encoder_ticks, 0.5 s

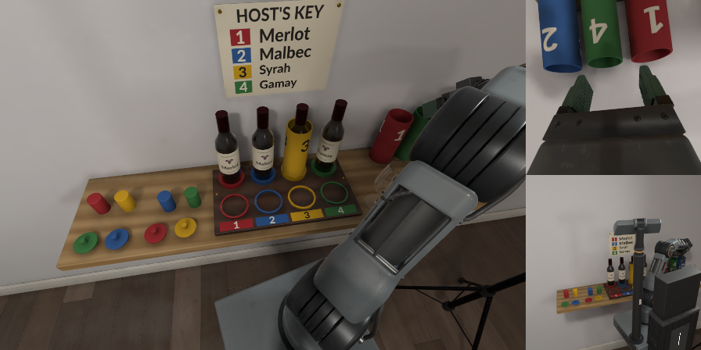R joints 71 23 83 43 58 102, 346 -486 213, 66 -13 -74, 18 98 -2, 74. Torso joints 369. Base. Camera 12 139 592, 59 -23 -77, -36 -93 0
2851,2306,2989,2532,2709,3205,74,369,0,0,2048

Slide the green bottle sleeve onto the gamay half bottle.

2863,2342,2947,2533,2718,3219,74,369,0,0,2048
